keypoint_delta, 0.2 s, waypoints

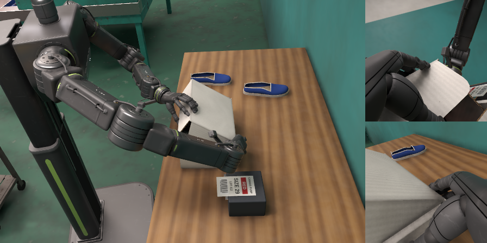R 67 794 816, -40 67 62, 85 1 53, 81, tips 12 -10 103, 19 89 104, 3 89 105, -11 90 102, -23 87 86. L -66 713 876, 49 61 -63, -50 78 38, 81, tips 13 8 104, 27 -87 105, 1 -89 105, -11 -85 102, -26 -83 88. Base. Camera 895, -7 64 77, 99 10 0

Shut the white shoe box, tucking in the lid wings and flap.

R498499500507502503491500496t501499500i502480505m501500500r500500500l500501499 L512496494495502510496528516t500495501i485506501m502514501r501503501l501499500 B500500500
